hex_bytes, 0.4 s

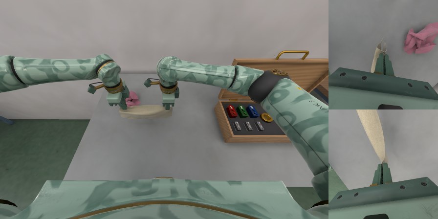R 16 429 324, 0 100 0, -1 0 100, 3. L -196 430 325, 0 100 -1, 1 1 100, 2. Base. Head 0 54. Camera 591, 0 81 58, 100 0 0

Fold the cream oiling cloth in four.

7FA55D8148017E47FFF2A801564817800800800FFF800800800800800
